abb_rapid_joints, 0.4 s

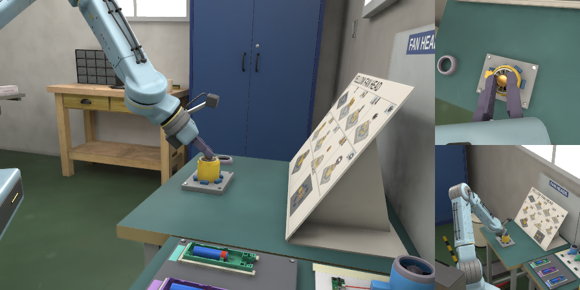R joints -48 45 -40 125 -2 -26 -128, 587 101 81, 70 -10 -71, -16 -99 -1, 17. Torso joints 502. Base. Camera 378 -584 298, 31 91 -27, 95 -31 3
MoveAbsJ [-47.7,44.8,-40.1,124.9,-2.2,-25.5,-128.5], vmax, fine, tool0;
g_MoveTo 16.7;
Set_torso [501.9];
Set_base [0.0,0.0,0.0];

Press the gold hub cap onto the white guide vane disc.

MoveAbsJ [-47.1,46.1,-39.3,124.3,-2.6,-25.0,-128.3], vmax, fine, tool0;
g_MoveTo 8.3;
Set_torso [500.8];
